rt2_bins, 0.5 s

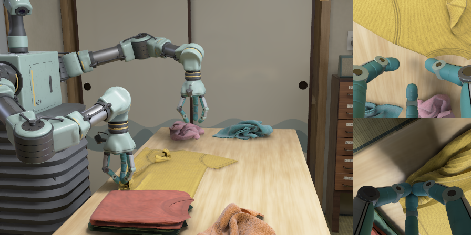R 444 -202 854, 0 0 -100, 82 57 0, 2, tips 0 -10 143, 8 4 142, -8 4 142. L 606 201 960, 1 0 -100, -87 -50 -1, 42, tips 0 29 146, 25 -14 146, -25 -15 146. Base. Camera 850 -1367 1290, -19 96 -20, 98 19 -3

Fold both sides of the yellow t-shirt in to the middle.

0 122 127 135 128 128 128 243 128 128 128 128 128 128 128 128 128 128 128 128 128 128 128 178 128 128 128 128 128 128 128 128 128 128 128 128
